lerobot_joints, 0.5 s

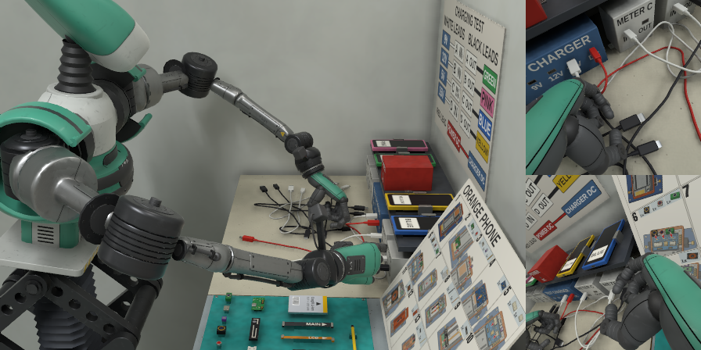R joints 94 45 -116 90 -121 -16 -74, 589 -30 114, -4 96 -29, 100 3 -3, 6, tips 17 31 106, 18 62 108, 6 43 74, -10 40 66, -21 39 60. L joints 101 66 -118 96 -81 30 -157, 534 255 11, -17 -35 -92, -98 15 13, 7, tips 17 -31 106, 18 -63 108, 7 -44 74, -10 -40 66, -21 -40 59. Torso joints 230. Base. Camera 503 -1185 714, -8 93 -36, 100 8 -2
{"right_j1.pos": 94.5, "right_j2.pos": 45.5, "right_j3.pos": -116.3, "right_j4.pos": 90.4, "right_j5.pos": -121.2, "right_j6.pos": -16.1, "right_j7.pos": -73.5, "right_grip.pos": 7, "right_thumb_x.pos": 17.5, "right_thumb_y.pos": 31.4, "right_thumb_z.pos": 106.4, "right_index_x.pos": 18.4, "right_index_y.pos": 62.3, "right_index_z.pos": 107.6, "right_middle_x.pos": 6.3, "right_middle_y.pos": 43.3, "right_middle_z.pos": 74.3, "right_ring_x.pos": -9.6, "right_ring_y.pos": 40.1, "right_ring_z.pos": 66.4, "right_little_x.pos": -20.8, "right_little_y.pos": 39.1, "right_little_z.pos": 59.7, "left_j1.pos": 100.9, "left_j2.pos": 65.5, "left_j3.pos": -118.0, "left_j4.pos": 95.8, "left_j5.pos": -81.1, "left_j6.pos": 29.7, "left_j7.pos": -157.5, "left_grip.pos": 7, "left_thumb_x.pos": 17.3, "left_thumb_y.pos": -31.2, "left_thumb_z.pos": 106.5, "left_index_x.pos": 17.8, "left_index_y.pos": -62.6, "left_index_z.pos": 107.6, "left_middle_x.pos": 6.5, "left_middle_y.pos": -43.8, "left_middle_z.pos": 74.1, "left_ring_x.pos": -9.8, "left_ring_y.pos": -39.8, "left_ring_z.pos": 65.8, "left_little_x.pos": -21.0, "left_little_y.pos": -39.5, "left_little_z.pos": 59.1, "t1.pos": 230.1, "forward.pos": 0.0, "left.pos": 0.0, "turn_left.pos": 0.0}

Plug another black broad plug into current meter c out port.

{"right_j1.pos": 94.5, "right_j2.pos": 45.3, "right_j3.pos": -116.4, "right_j4.pos": 90.3, "right_j5.pos": -121.2, "right_j6.pos": -16.2, "right_j7.pos": -73.4, "right_grip.pos": 7, "right_thumb_x.pos": 17.5, "right_thumb_y.pos": 31.4, "right_thumb_z.pos": 106.4, "right_index_x.pos": 18.3, "right_index_y.pos": 62.4, "right_index_z.pos": 107.7, "right_middle_x.pos": 6.2, "right_middle_y.pos": 43.4, "right_middle_z.pos": 74.9, "right_ring_x.pos": -9.7, "right_ring_y.pos": 39.5, "right_ring_z.pos": 66.0, "right_little_x.pos": -20.6, "right_little_y.pos": 39.1, "right_little_z.pos": 59.7, "left_j1.pos": 98.8, "left_j2.pos": 64.5, "left_j3.pos": -117.9, "left_j4.pos": 94.3, "left_j5.pos": -80.5, "left_j6.pos": 28.1, "left_j7.pos": -158.6, "left_grip.pos": 7, "left_thumb_x.pos": 17.3, "left_thumb_y.pos": -31.2, "left_thumb_z.pos": 107.2, "left_index_x.pos": 17.2, "left_index_y.pos": -62.4, "left_index_z.pos": 107.5, "left_middle_x.pos": 6.5, "left_middle_y.pos": -43.1, "left_middle_z.pos": 73.6, "left_ring_x.pos": -10.0, "left_ring_y.pos": -39.8, "left_ring_z.pos": 65.0, "left_little_x.pos": -21.6, "left_little_y.pos": -39.6, "left_little_z.pos": 58.7, "t1.pos": 230.1, "forward.pos": 0.0, "left.pos": 0.0, "turn_left.pos": 0.0}
